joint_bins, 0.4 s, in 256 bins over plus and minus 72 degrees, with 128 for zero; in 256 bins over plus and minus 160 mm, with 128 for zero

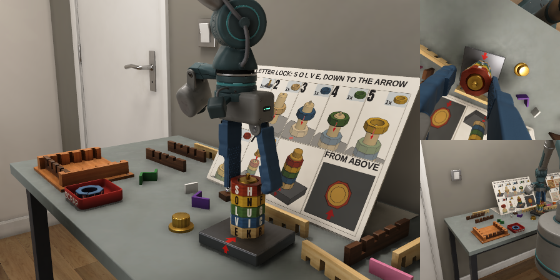R joints 2 44 101 0 34 -37, 588 -15 107, 0 0 -100, -59 81 0, 64. Torso joints 255. Base. Camera 421 -676 340, 18 95 -24, 98 -19 0

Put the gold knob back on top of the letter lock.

127 124 129 128 130 129 182 128 128 128 128
